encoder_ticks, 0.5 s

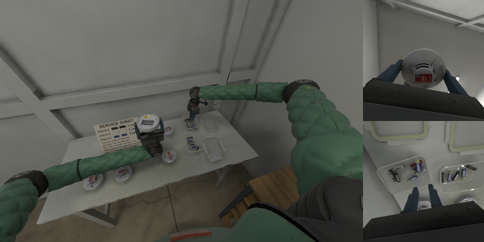R joints 84 52 -101 97 87 -71 -45, 796 -310 143, -1 8 -100, -100 0 1, 26. L joints 55 30 -93 110 -126 -98 97, 570 -2 377, 0 0 100, 0 100 0, 99. Torso joints 752. Base. Head -17 42. Camera 145 -27 757, 70 -22 -68, -29 -96 0
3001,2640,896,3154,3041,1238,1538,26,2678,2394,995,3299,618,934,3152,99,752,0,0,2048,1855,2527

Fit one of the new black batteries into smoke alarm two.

3014,2590,902,3063,3030,1193,1470,26,2678,2394,995,3302,617,936,3150,89,752,0,0,2048,1856,2526
